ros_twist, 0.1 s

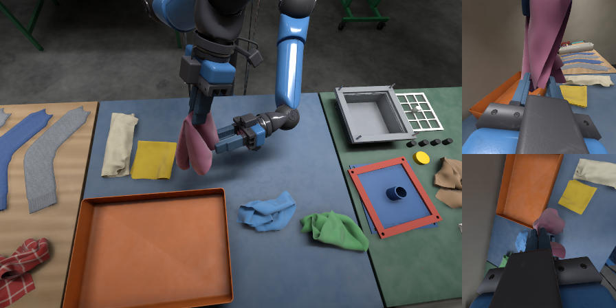R 501 -39 336, 43 -24 -87, -80 -55 -24, 6. L 500 -2 212, 43 -90 7, -82 -42 -39, 36. Base. Camera 738 10 704, -39 5 -92, 0 100 6

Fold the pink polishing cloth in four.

right_twist: {linear: {x: 0.000, y: 0.000, z: 0.000}, angular: {x: 0.00, y: 0.00, z: 0.00}}
right_gripper: {position: 0.000}
left_twist: {linear: {x: 0.008, y: -0.017, z: 0.002}, angular: {x: 0.00, y: 0.00, z: 0.00}}
left_gripper: {position: 0.036}
cmd_vel: {linear: {x: 0.000, y: 0.000}, angular: {z: 0.00}}
